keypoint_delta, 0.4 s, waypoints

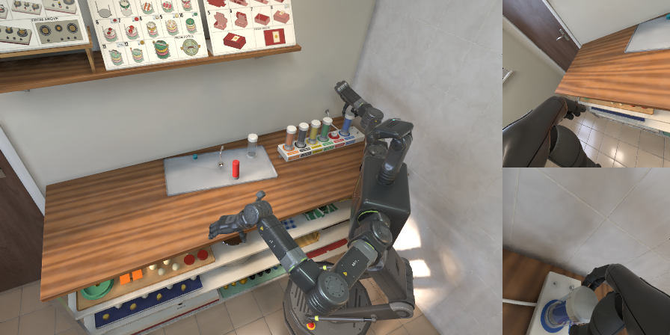R 678 1052 1678, 0 100 0, 100 0 9, 62, tips 15 7 124, 24 84 126, 6 84 125, -10 42 57, -22 41 51. L -40 954 665, 0 100 0, 95 0 -31, 96, tips 15 12 123, 21 -106 124, 4 -106 125, -13 -107 122, -28 -104 102. Base. Camera 2064, 3 68 74, 100 -4 0

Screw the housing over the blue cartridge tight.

R502500502522500442474501555t500501500i500501500m500502500r500499507l501499506 L501500500 B500500500
